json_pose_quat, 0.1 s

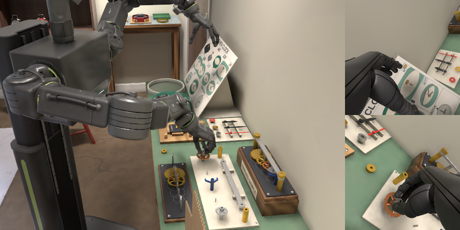R 475 81 51, 0 0 -100, 91 42 0, 7, tips 13 30 105, 20 50 105, 5 50 106, -8 34 55, -18 33 50. L 380 424 313, 0 0 -100, -100 0 0, 81, tips 13 10 103, 18 -89 104, 3 -90 105, -11 -90 102, -24 -88 86. Base. Camera 674 -824 694, -28 83 -48, 95 32 0
{"right": {"position": [0.475, 0.081, 0.051], "rotation": [0.001, 0.537, 0.843, -0.001], "gripper": 0.007, "thumb": [0.013, 0.030, 0.105], "index": [0.020, 0.050, 0.105], "middle": [0.005, 0.050, 0.106], "ring": [-0.008, 0.034, 0.055], "little": [-0.018, 0.033, 0.050]}, "left": {"position": [0.380, 0.424, 0.313], "rotation": [0.002, 0.707, -0.707, 0.000], "gripper": 0.081, "thumb": [0.013, 0.010, 0.103], "index": [0.018, -0.089, 0.104], "middle": [0.003, -0.090, 0.105], "ring": [-0.011, -0.090, 0.102], "little": [-0.024, -0.088, 0.086]}, "base": [0.000, 0.000, 0.000]}

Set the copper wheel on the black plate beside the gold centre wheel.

{"right": {"position": [0.475, 0.081, 0.049], "gripper": 0.000, "thumb": [0.013, 0.036, 0.103], "index": [0.020, 0.048, 0.104], "middle": [0.005, 0.048, 0.105], "ring": [-0.008, 0.034, 0.053], "little": [-0.018, 0.033, 0.048]}, "left": {"rotation": [0.001, 0.707, -0.707, 0.000]}}
